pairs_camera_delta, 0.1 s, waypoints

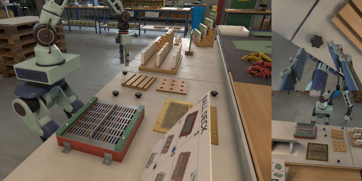R -76 -191 1248, 0 89 46, 54 38 -75, 50. Base. Camera 500, 0 -89 -46

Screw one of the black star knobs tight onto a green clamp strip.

position x=+1 y=+24 z=+12 rotation rx=+0.0 ry=+0.2 rz=+0.2 | base forward=-1 left=+1 turn_left=+0.0
